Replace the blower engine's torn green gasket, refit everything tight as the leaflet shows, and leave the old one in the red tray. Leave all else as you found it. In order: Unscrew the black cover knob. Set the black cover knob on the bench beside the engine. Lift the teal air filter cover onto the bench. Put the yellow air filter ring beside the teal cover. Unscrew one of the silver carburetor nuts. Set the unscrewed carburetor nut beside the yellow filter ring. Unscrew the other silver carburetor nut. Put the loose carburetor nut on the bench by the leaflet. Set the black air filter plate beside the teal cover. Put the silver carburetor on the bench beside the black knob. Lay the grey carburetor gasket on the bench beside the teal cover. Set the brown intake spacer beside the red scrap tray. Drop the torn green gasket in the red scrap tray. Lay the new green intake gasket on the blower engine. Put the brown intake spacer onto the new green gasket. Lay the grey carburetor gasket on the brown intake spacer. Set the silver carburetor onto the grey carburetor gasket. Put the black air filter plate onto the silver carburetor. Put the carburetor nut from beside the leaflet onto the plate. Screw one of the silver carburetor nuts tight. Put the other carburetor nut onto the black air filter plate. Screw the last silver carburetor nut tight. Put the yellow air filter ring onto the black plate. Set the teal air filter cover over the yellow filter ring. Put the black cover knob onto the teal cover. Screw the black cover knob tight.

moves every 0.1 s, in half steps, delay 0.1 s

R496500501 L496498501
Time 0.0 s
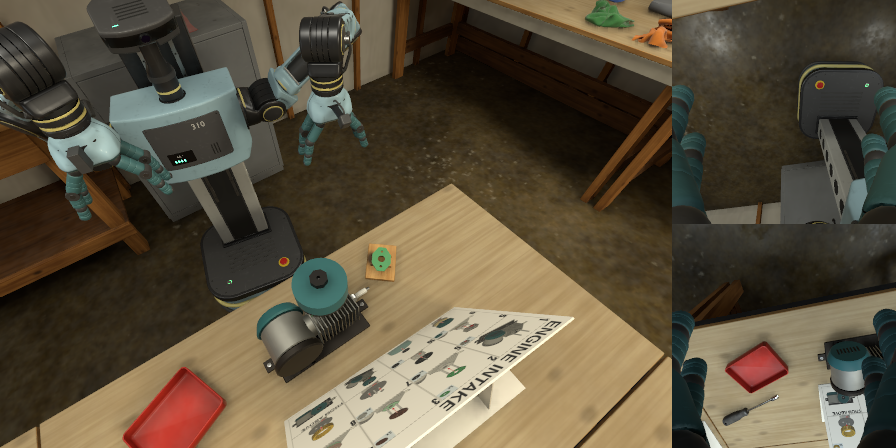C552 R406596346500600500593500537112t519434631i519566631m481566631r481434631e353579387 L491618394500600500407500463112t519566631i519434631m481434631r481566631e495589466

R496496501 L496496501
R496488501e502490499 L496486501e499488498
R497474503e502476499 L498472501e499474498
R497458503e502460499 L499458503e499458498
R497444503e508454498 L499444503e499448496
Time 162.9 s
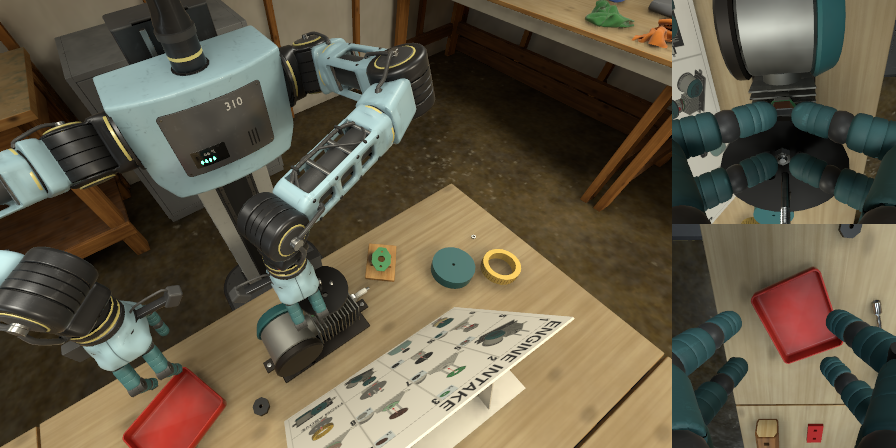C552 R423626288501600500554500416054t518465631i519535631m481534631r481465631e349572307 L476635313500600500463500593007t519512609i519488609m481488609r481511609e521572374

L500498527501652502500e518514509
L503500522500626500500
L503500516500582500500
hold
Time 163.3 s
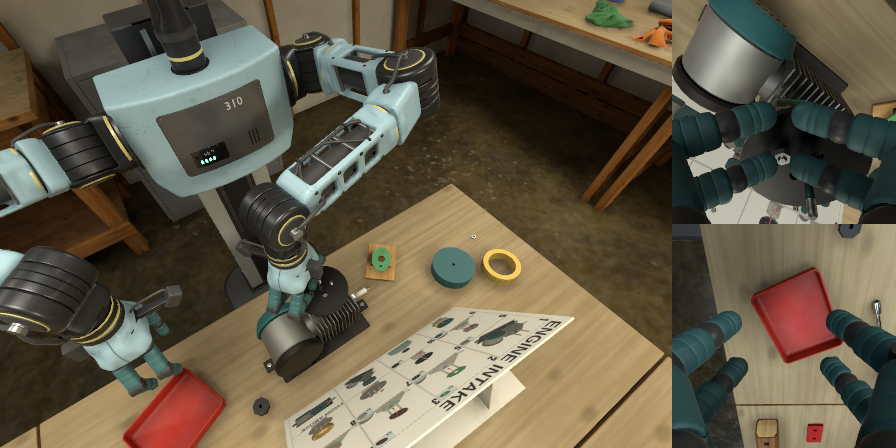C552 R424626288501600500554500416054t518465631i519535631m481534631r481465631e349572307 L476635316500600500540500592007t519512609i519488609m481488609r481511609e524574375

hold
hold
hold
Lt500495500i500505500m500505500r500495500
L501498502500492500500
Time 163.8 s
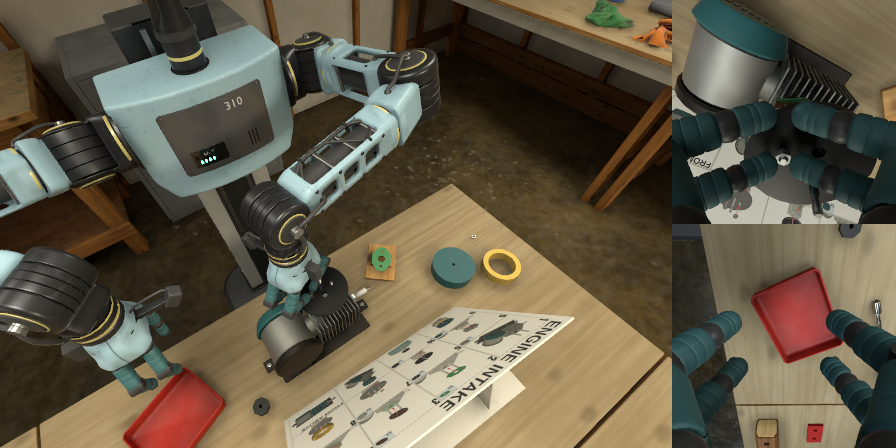C552 R424626288501600500554500416054t518465631i519535631m481534631r481465631e349572307 L476635317500600500549500587006t519511609i519489609m481489609r481511609e525575376

L499498496500458500500t500495500m500505500r500495500
L497500490500420500500t500496500i500505500m500499500r500501500
L497500484500390500500t500497497i500505496m500506495r500494495e485490492
L501502483500378500500t500492492i500513488m500515487r500486487e482486491
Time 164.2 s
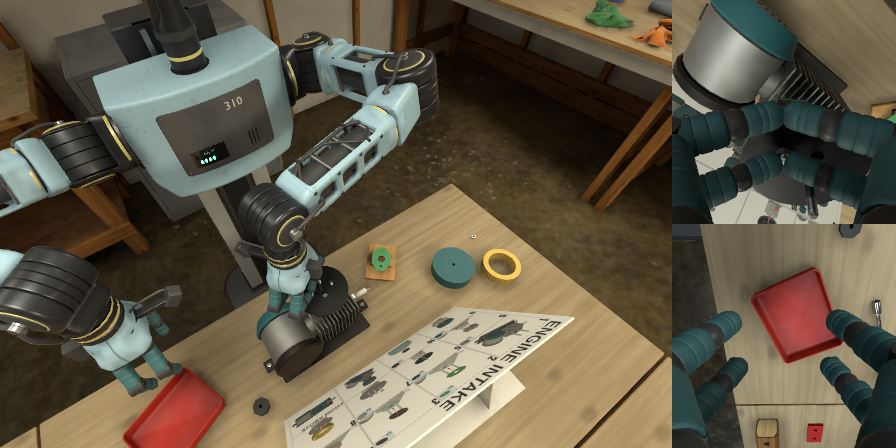C552 R423626288501600500554500416054t518465631i519535631m481534631r481465631e349571307 L476635315500600500525500597000t519506609i519493609m481491609r481508609e524574375

L503500482500374500500t500494494i500510491m500512491r500488491
L507500483500374500500t500498498i500504496m500507495r500493495
L510500484499372498500t500502501i500498500m500503498r500497498
L513500488499374498500t500503501m500502499r500498499e491490497
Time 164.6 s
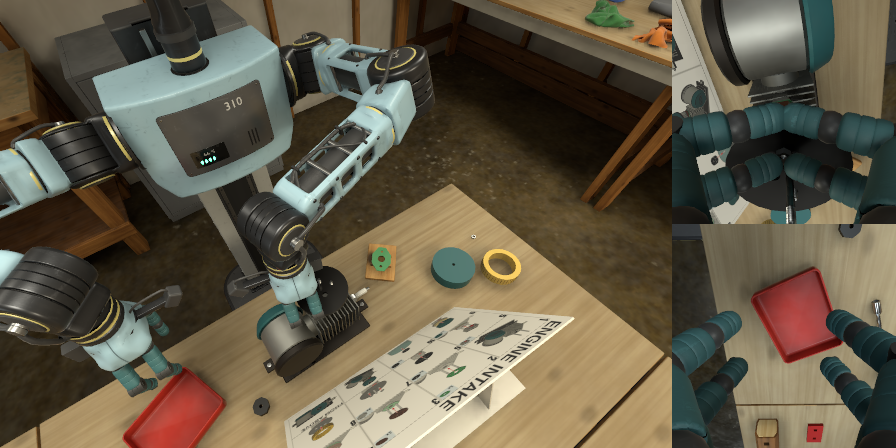C552 R423626288501600500554500416054t518465631i519535631m481534631r481465631e349572307 L476635312500600501456499590000t519506607i519494607m481492609r481508609e522572374

L516500491499372498500e494488500
L518500492497374499500t500501500e497484503
L520500496497374499500t500494495i500509493m500511491r500489491e497482505
L521500500497380499500t500488489i500517484m500519482r500481482
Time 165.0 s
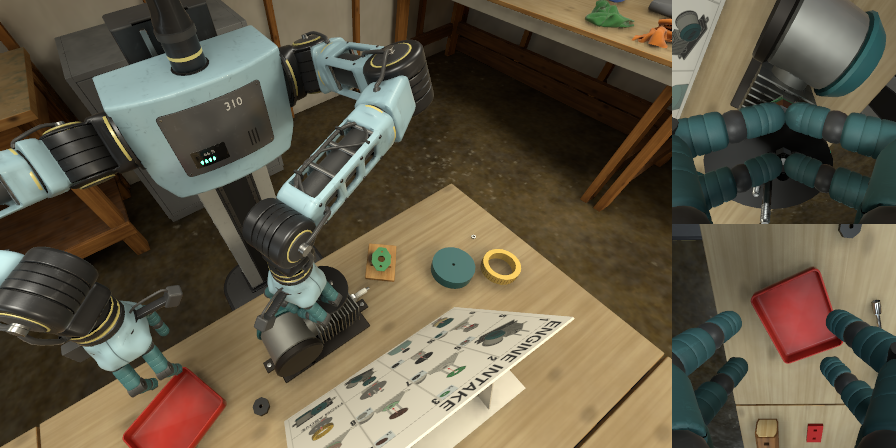C552 R424626288501600500554500416054t518465631i519535631m481534631r481465631e349572307 L479635310500600501408500538000t519508608i519493607m481491609r481508609e520570373

L515500501500412500500t500486486i500519478m500523474r500477474
Lt500490491i500515485m500521479r500480479
L503500503500482500500t500493494i500510490m500518483r500483483
Lt500497497i500506495m500514488r500486488
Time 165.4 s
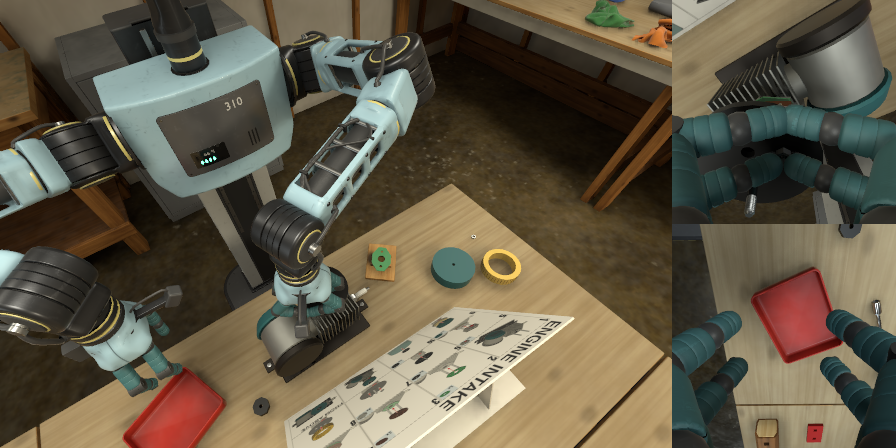C552 R424626288501600500554500416054t518465631i519535631m481534631r481465631e349572307 L481635309500600501400500493000t519505605i519496604m481492609r481508609e520568374

Lt500500499i500501498m500510492r500490492
Lt500503501i500497501m500506496r500494496
Lt500503501i500496501m500505496r500495496
Lt500505502i500494502m500502498r500498498
L497500503498528501500t500506503i500493504m500498500r500502500
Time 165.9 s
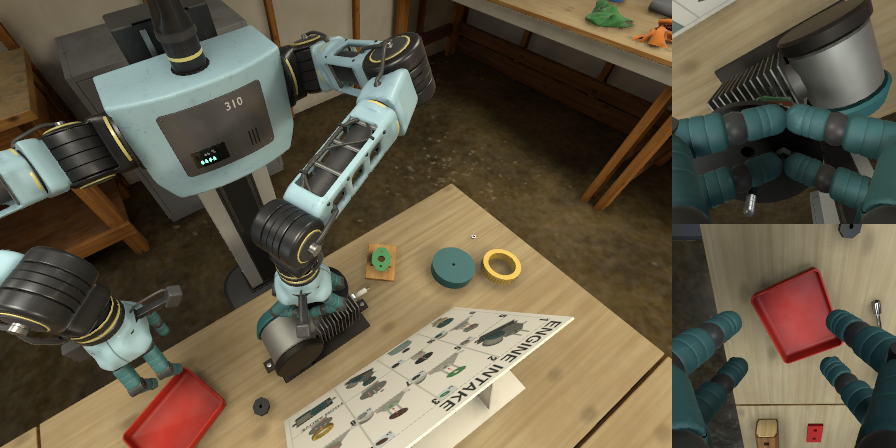C552 R424626288501600500554500416054t518465631i519535631m481534631r481465631e349572307 L481635309500600501400500492000t519508606i519493605m481491609r481508609e520568374

L489500506498572501500i500494503m500497500r500503500
L483500507498616501500m500497501r500504501e500514494
L480498510500640500500t500500501i500499501e498514494
L480498515500650500500t500499500r500501500e501514496
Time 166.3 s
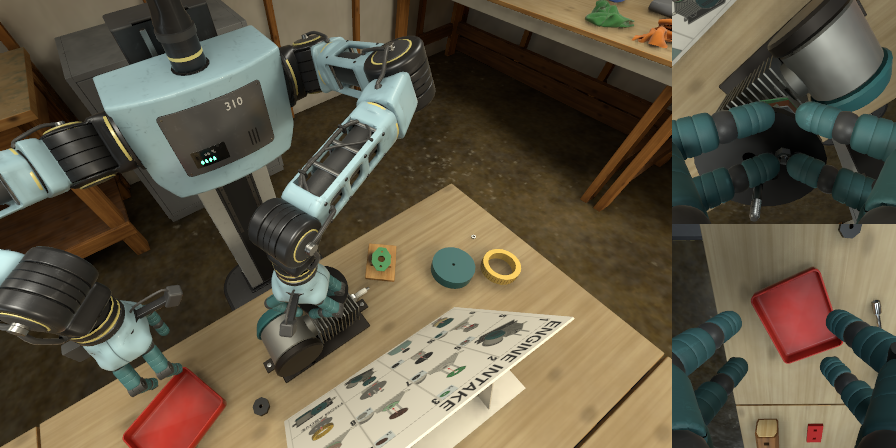C552 R424626288501600500554500416054t518465631i519535631m481534631r481465631e349572307 L480635310500600500403500523011t519514609i519487608m481489609r481510609e521570374

L483498518500652500500e506516500
L486498521499652503500t500499500i500501500e511516503
L491500526501652502500t500499500e514516506
L496500527501652502500i500501500e518516509
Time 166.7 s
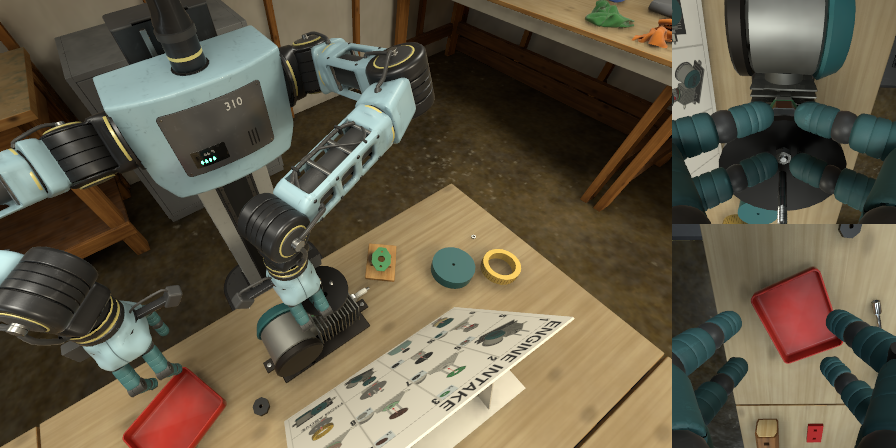C552 R423626288501600500554500416054t518465631i519535631m481534631r481465631e349572307 L476635312500600500453500588010t519513609i519487609m481488609r481511609e521572374

L502500527500652500500t500499500i500501500e518516509
L505500522500626500500e515514508
L503500516500582500500
hold
